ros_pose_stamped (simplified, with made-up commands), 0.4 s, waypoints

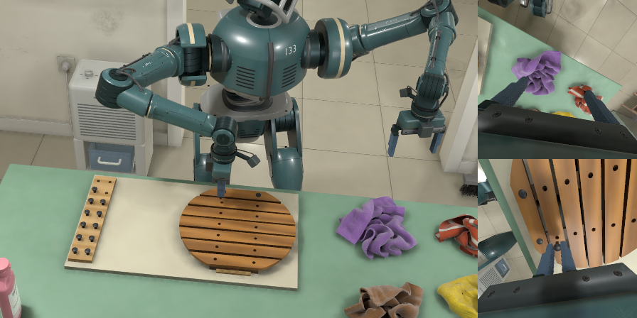R 382 -166 870, 0 0 -100, 97 -25 0, 14. L 438 338 1018, 0 0 -100, 0 100 0, 110. Base. Camera 1766 -457 2218, -73 18 -66, 18 98 6
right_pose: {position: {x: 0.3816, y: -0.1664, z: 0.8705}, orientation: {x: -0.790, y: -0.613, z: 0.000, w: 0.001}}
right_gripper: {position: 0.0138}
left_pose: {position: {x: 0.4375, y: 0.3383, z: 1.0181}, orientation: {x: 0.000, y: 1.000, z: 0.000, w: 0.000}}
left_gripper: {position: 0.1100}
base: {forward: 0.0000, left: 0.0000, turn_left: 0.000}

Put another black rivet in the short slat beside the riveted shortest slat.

right_pose: {position: {x: 0.3834, y: -0.1629, z: 0.8590}, orientation: {x: -0.789, y: -0.615, z: 0.000, w: -0.001}}
right_gripper: {position: 0.0068}
left_pose: {position: {x: 0.4375, y: 0.3382, z: 1.0180}, orientation: {x: 0.000, y: 1.000, z: 0.000, w: 0.000}}
base: {forward: 0.0000, left: -0.0001, turn_left: 0.000}
